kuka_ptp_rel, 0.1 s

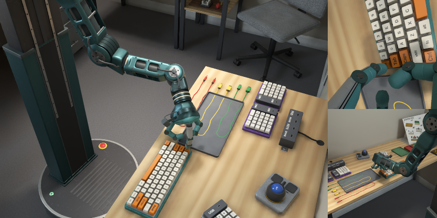R joints -17 15 72 -59 -58 -105, 569 15 858, 29 -23 -93, -72 58 -38, 10, tips 0 0 153, 17 10 113, -17 10 113. Torso joints 779. Base. Camera 959 -689 1784, -41 60 -69, 82 57 0

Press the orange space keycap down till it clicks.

PTP_REL {A1 0.03, A2 0.02, A3 -0.08, A4 0.03, A5 0.02, A6 -0.02}
GRIP(9.8)
